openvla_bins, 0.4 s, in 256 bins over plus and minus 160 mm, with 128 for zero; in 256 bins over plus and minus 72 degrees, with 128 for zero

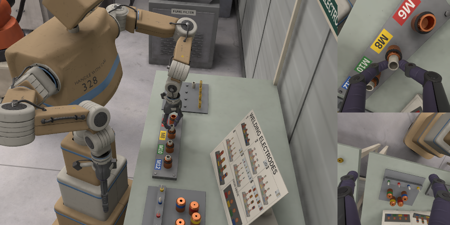R -202 244 1180, -3 75 66, -12 -66 74, 126, tips 0 -74 146, 0 74 147. L 15 59 1682, -2 76 65, 80 -38 47, 15, tips 0 16 145, 0 -16 146. Base. Camera 1245, 4 -75 -66

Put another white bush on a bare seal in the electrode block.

128 128 128 128 128 128 255 128 128 128 128 128 128 128 131 131 128 147 145 1 128 128 128 128 128 128 128 128 128
